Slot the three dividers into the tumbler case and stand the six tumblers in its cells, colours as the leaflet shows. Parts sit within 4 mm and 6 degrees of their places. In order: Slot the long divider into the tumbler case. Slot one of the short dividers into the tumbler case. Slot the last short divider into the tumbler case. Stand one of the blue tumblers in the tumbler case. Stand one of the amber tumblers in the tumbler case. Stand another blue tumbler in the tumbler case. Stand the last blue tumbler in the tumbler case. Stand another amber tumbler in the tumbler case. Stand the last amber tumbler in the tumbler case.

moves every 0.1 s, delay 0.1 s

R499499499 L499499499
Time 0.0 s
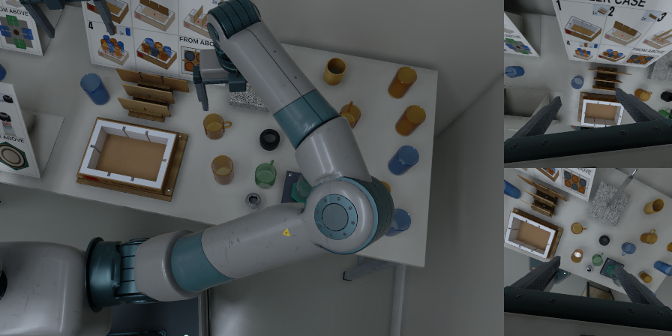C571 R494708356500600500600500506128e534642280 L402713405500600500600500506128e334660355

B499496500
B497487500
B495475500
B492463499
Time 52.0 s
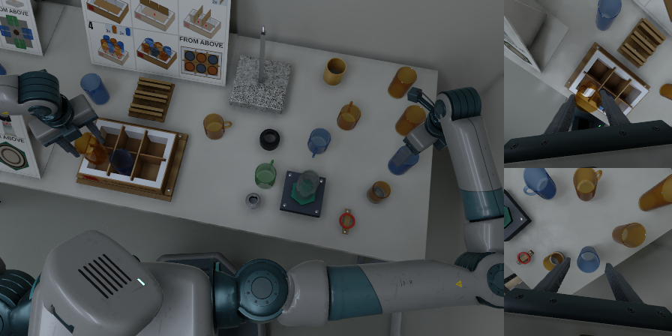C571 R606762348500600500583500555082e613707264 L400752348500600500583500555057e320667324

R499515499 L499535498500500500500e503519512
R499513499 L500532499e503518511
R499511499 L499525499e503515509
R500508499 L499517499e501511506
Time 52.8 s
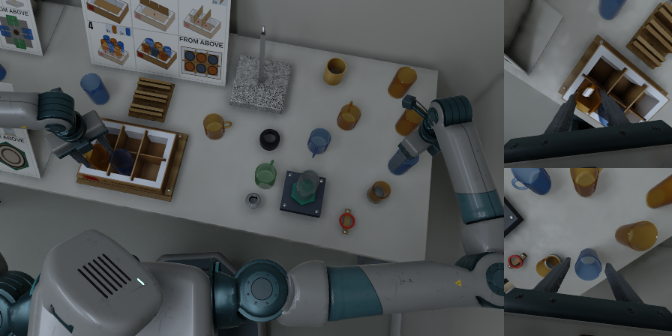C571 R606770348500600500583500555082e613708263 L400769348500600500583500555057e321676330

R499499499500500500460
R499499499500500500460
R499499499500500500490
R499499499500500500490
R499499499500500500490
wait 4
L499500499500500500525
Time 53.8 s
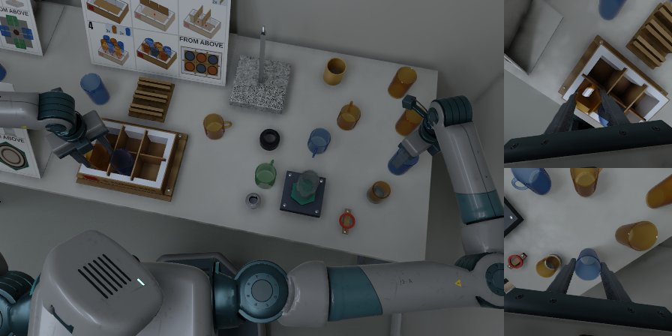C571 R606770348500600500583500555056e613708263 L400769348500600500583500555057e321676330

hold
hold
hold
R499492499 L499492499
R499481499 L499481499
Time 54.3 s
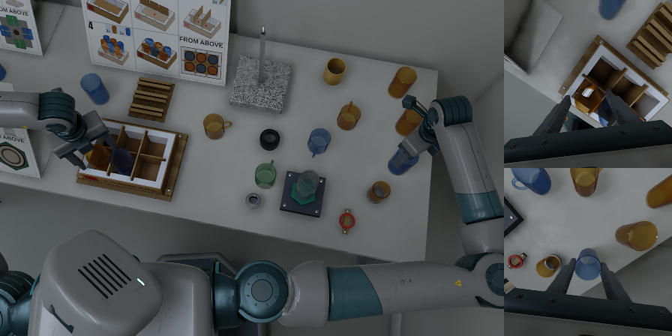C571 R606770348500600500583500555056e613708263 L400770348500600500583500555082e321676330

R495465499 L498468503
R489451499 L496457511
R477446500 L494460525e500484492
R464449502 L491475543e503494500
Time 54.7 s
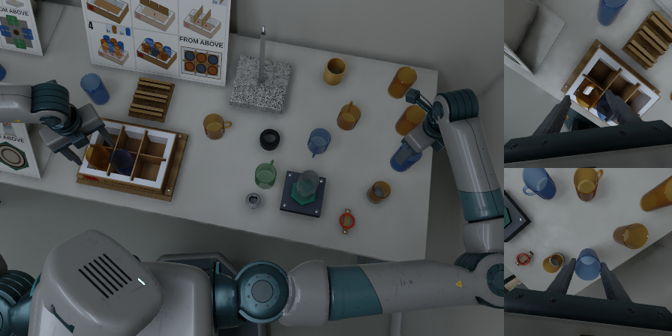C571 R604761348500600500583500555056e613707264 L399760349500600500583500555082e320672327

R451459503 L488492556e507504508
R442472503 L487502563e510511514
R436483503 L486506564e513513517
R433492503500500501500 L486507564501500500500e516514519
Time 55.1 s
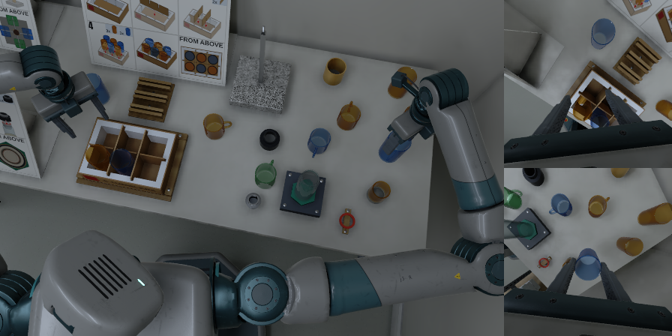C571 R590746349501600500583499555056e612706272 L396755367500600499583500555082e321671328

R432497502 L486507563e519514520
R431501502 L486508562e521516521
R431501503 L488507555e521514519
R431502503 L491506544e518510515
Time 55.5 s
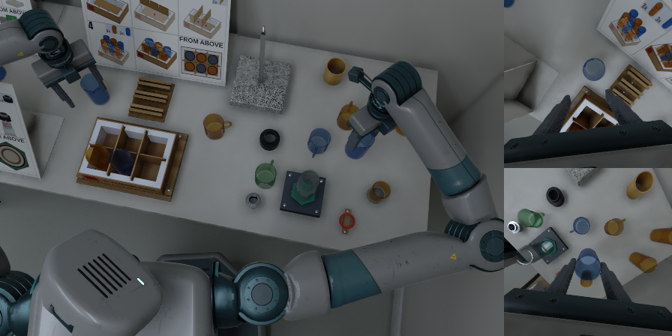C571 R566744350501600501583499555056e610704283 L391757389501600498583500555082e327676335

R431502503 L493503529e513508511
R431502502 Le508505507
R430501502
R430501503
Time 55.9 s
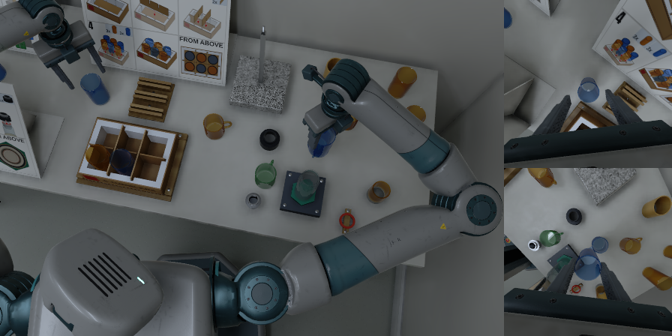C571 R543745352501600500583499555056e604702299 L389759402500600499583500555082e332679339

R431501503
R431502503e463490556
R432502503
R432501503
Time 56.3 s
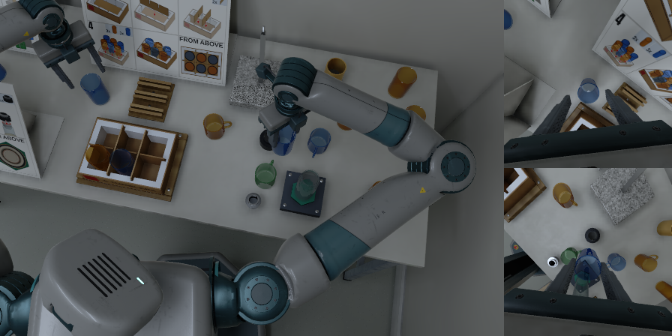C571 R519746353501600500583499555056e593699319 L389759402500600500583500555082e332679339

R432501503
R432501502
R432501502
R433501503
